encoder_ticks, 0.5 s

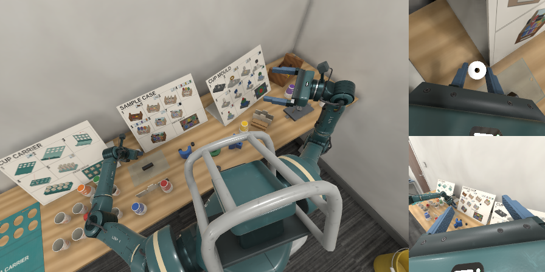R joints 26 53 49 129 -77 87 -8, 339 -332 462, 79 60 -11, 61 -77 21, 110. L joints 66 39 -70 64 -96 59 -27, 637 245 30, 34 -34 -88, -71 -71 0, 40. Torso joints 365. Base. Camera 14 75 936, 48 -19 -85, -49 -87 -8
2344,2648,2601,3519,1171,3038,1956,110,2799,2493,1246,2774,957,2724,1746,40,365,0,0,2048

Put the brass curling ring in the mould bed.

2344,2648,2601,3519,1172,3038,1956,110,2844,2526,1255,2836,959,2780,1791,1,365,0,0,2048
